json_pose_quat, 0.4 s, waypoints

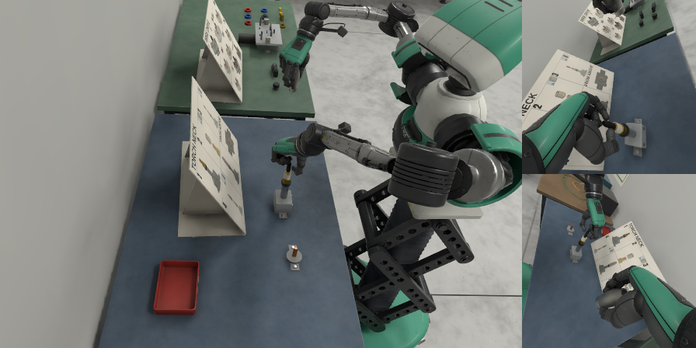R 374 -295 264, 1 1 -100, 58 81 1, 21, tips 14 29 124, 23 65 125, 6 65 125, -10 43 56, -22 42 51. L 400 -2 165, 0 1 -100, -55 83 1, 8, tips 17 -30 106, 18 -64 107, 6 -44 74, -10 -40 66, -21 -39 60. Base. Camera 570 862 973, -8 -72 -69, -100 3 8
{"right": {"position": [0.374, -0.295, 0.264], "rotation": [0.003, 0.306, 0.952, 0.006], "gripper": 0.021, "thumb": [0.014, 0.029, 0.124], "index": [0.023, 0.065, 0.125], "middle": [0.006, 0.065, 0.125], "ring": [-0.010, 0.043, 0.056], "little": [-0.022, 0.042, 0.051]}, "left": {"position": [0.400, -0.002, 0.165], "rotation": [0.002, -0.288, 0.958, 0.003], "gripper": 0.008, "thumb": [0.017, -0.030, 0.106], "index": [0.018, -0.064, 0.107], "middle": [0.006, -0.044, 0.074], "ring": [-0.010, -0.040, 0.066], "little": [-0.021, -0.039, 0.060]}, "base": [0.000, 0.000, 0.000]}

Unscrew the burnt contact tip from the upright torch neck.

{"right": {"position": [0.374, -0.294, 0.265], "gripper": 0.006, "thumb": [0.017, 0.046, 0.119], "index": [0.022, 0.055, 0.122], "middle": [0.006, 0.058, 0.122], "ring": [-0.010, 0.042, 0.056]}, "left": {"position": [0.402, -0.005, 0.166], "rotation": [0.004, -0.021, 1.000, 0.000], "thumb": [0.018, -0.031, 0.107], "index": [0.018, -0.063, 0.107]}}
